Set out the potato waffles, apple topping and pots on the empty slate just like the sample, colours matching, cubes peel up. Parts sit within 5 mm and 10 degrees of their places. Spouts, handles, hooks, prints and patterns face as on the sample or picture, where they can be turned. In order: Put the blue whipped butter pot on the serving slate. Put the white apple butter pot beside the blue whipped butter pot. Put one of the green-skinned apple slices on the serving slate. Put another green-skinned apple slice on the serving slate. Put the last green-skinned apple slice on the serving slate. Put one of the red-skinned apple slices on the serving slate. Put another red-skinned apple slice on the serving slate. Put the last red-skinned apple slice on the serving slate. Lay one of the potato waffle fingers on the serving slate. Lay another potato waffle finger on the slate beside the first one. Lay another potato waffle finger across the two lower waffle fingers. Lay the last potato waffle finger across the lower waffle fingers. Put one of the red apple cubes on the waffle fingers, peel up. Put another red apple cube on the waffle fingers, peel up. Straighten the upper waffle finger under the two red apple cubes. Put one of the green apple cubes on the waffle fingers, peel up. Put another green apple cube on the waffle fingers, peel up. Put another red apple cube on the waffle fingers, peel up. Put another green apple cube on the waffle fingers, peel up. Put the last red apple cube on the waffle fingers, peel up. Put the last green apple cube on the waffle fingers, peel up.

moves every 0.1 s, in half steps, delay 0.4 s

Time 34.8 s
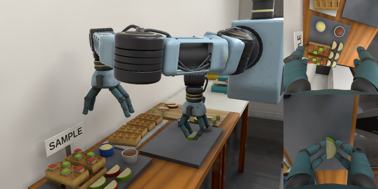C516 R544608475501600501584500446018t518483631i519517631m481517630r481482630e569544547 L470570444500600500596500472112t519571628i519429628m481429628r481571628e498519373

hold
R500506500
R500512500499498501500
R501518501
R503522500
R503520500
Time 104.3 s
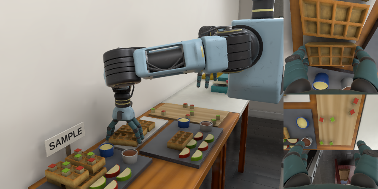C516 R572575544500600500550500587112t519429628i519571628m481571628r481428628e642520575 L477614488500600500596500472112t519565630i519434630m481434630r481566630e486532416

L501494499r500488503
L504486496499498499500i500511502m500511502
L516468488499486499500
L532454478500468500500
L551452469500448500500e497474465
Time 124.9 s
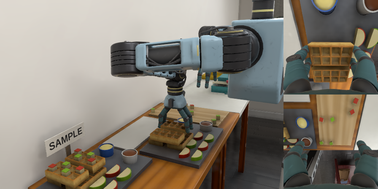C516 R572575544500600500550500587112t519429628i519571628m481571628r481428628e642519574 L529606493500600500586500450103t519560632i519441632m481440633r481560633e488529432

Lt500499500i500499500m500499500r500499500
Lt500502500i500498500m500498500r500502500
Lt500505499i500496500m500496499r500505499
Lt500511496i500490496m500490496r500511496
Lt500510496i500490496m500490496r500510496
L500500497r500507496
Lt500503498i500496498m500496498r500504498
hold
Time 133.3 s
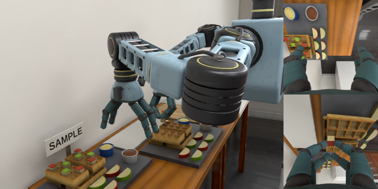C516 R514595489485593467590500457014t519486631i519516631m481509628r481491628e577523561 L487572414500600500586500450112t519572627i519428628m481427628r481572627e527530350

R493506484
hold
hold
hold
hold
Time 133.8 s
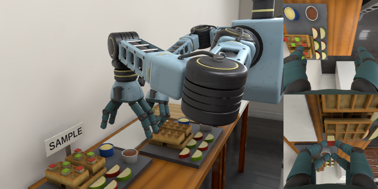C516 R506596476482593468587500450014t519486631i519516631m481509628r481491628e566523549 L487572414500600500586500450112t519572627i519428628m481427628r481572627e527530350

hold
R503498503
hold
R503498503
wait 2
R504506502
R506512503
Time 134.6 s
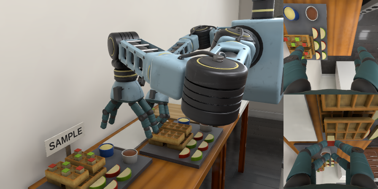C516 R506596476481593468587500450014t519486631i519516631m481509628r481491628e566524548 L487572414500600500586500450112t519572627i519428628m481427628r481572627e527530350

R506518503500498503500
R504520502
R504518502
R503514500500500500500
hold
hold
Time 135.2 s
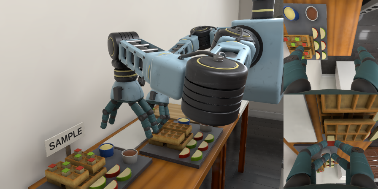C516 R506598476481593468587500450014t519486631i519516631m481509628r481491628e566525548 L487572414500600500586500450112t519572627i519428628m481427628r481572627e527530350

hold
hold
Rt500502500i500496499
Rt500501500i500500499
Rt500498500i500502500m500502500r500498500
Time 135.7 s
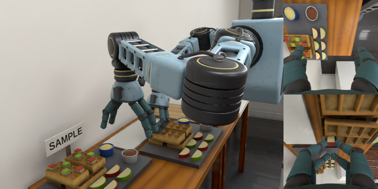C516 R506601476481593468587500451014t519486631i519516631m481509628r481491628e566526548 L487572414500600500586500450112t519572627i519428628m481427628r481572627e527530350

Rt500496499i500504500m500505500r500495500
Rt500495499i500504500m500505500r500495500
Rt500496500i500503500m500506501r500494501
Rm500506502r500494502
Rm500506502r500494502
R503496500t500499501m500505502r500495502
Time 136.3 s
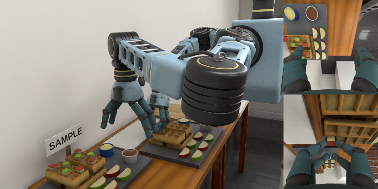C516 R506601476481593468587501451020t519483630i519519631m481511628r481489628e566526548 L487572414500600500586500450112t519572627i519428628m481427628r481572627e527530350

R503494500m500504501r500496501
R503488500
R503484500
R504482502
R506482503
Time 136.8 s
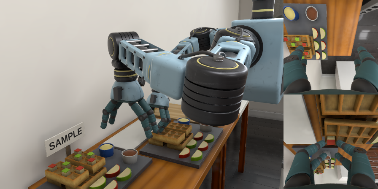C516 R506600476481593468587501451025t519479631i519521631m481519630r481481630e566526548 L487572414500600500586500450112t519572627i519428628m481427628r481572627e527530350

R506480519
R510476540500502500500
R515478571
R519484597500504500500
R524492614500504500500
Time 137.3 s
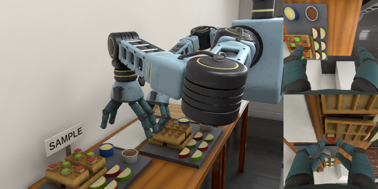C516 R507597476481593468587501451026t519479631i519521631m481521631r481479631e566525549 L487572414500600500586500450112t519572627i519428628m481427628r481572627e527530350

R526498621500506500500
R525504624
R524508625501504499500
R524512625500506497500
R525514627
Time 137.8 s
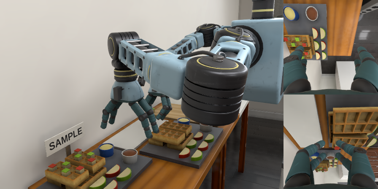C516 R509594494480593468586501448026t519479631i519521631m481521631r481479631e575523559 L487572414500600500586500450112t519572627i519428628m481427628r481572627e527530350

R527516625500506500500
R525516624e560506526
R524518623501506499500e554506520
R524520620501506499500e541508514
R523524613
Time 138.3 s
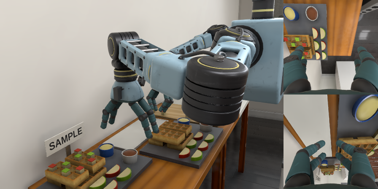C516 R514596521479593468584500445026t519479631i519521631m481521631r481479631e591524570 L487572414500600500586500450112t519572627i519428628m481427628r481572627e527530350

R521524601500504500500
R518522581500504500500
R513520561
R509516539
R505510520
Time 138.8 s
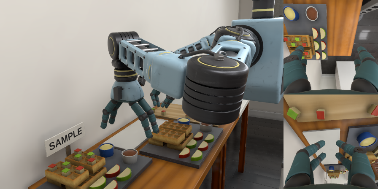C516 R518601547478593469582500442026t519479631i519521631m481521631r481479631e602526574 L487572414500600500586500450112t519572627i519428628m481427628r481572627e527529350

R503506509
hold
R503500500
hold
hold
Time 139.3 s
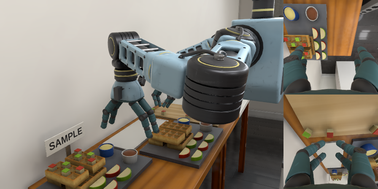C516 R520604558478593469581499441026t519479631i519521631m481521631r481479631e605529575 L487572414500600500586500450112t519572627i519428628m481427628r481572627e527529350

R501508499501504501500
R500518500501506501500
R501528501
R501532501500504500500
R503528500
R501522499
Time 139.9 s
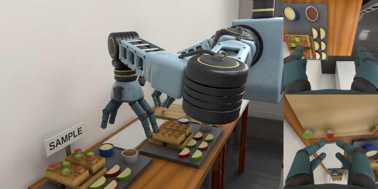C516 R520605558477593470580500440026t519479631i519521631m481521631r481479631e605529575 L487572414500600500586500450112t519572627i519428628m481427628r481572627e527529350

R501512499
hold
hold
hold
Rt500506499i500495500m500496500r500504500
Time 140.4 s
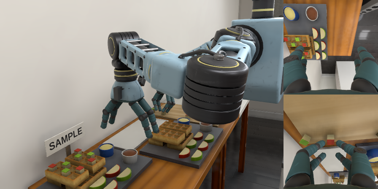C516 R520611558477593470579500438026t519479631i519521631m481521631r481479631e604532575 L487572414500600500586500450112t519572627i519428628m481427628r481572627e527529350

hold
Rt500505500m500496500r500504500
Rt500503500i500496500m500496500r500504500
Rt500502499i500496499m500497499r500503499
Rt500504498i500492497m500493498r500507498
R503496500
R503492497t500505498i500492497m500495498r500505498
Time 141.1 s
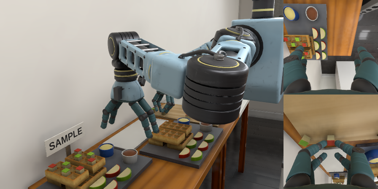C516 R520612558477593471579500438017t519484631i519517631m481517631r481483631e604532575 L487572414500600500586500450112t519572627i519428628m481427628r481572627e527529350

R503478486t500505499
R505462465501498501500
R506452437r500501500
R509450407500496500500
R512456384500494500500
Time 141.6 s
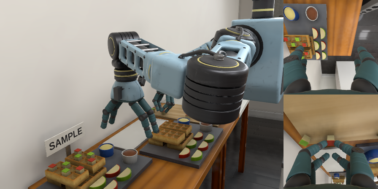C516 R520611558477593471579500438014t519485630i519515630m481510629r481490629e604532575 L487572414500600500586500450112t519572627i519428628m481427628r481572627e527529350

R514462372499492499500e480476496
R513468367e466472493
R513472365499492499500e457480489
R515478363e448484483
R515480363499492501500e444490478
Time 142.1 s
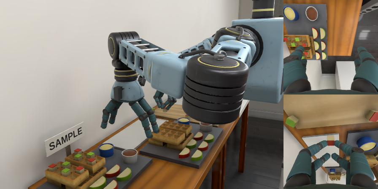C516 R521602544477593471580501440014t519485631i519515630m481509628r481491628e605527575 L488572414500600500586500450112t519572627i519428628m481427628r481572627e527529350

R515484363499492501500e436490472
R516488365e428490464
R515490366497494500500
R513492367497494500500
R514496375499494501500
